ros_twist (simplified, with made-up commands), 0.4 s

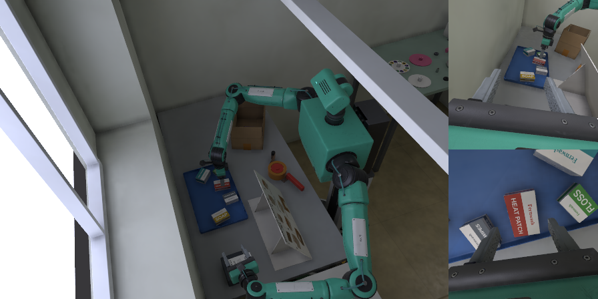R 569 -170 85, 0 -1 -100, -3 -100 1, 78. L 600 386 330, 21 -94 -26, -98 -21 -1, 70. Base. Camera 640 981 1635, -6 -66 -75, -98 19 -8

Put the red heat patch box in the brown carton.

right_twist: {linear: {x: -0.001, y: -0.001, z: -0.062}, angular: {x: 0.00, y: 0.00, z: 0.00}}
right_gripper: {position: 0.078}
left_twist: {linear: {x: -0.002, y: -0.001, z: 0.001}, angular: {x: 0.00, y: 0.00, z: 0.00}}
left_gripper: {position: 0.070}
cmd_vel: {linear: {x: 0.000, y: 0.000}, angular: {z: 0.000}}
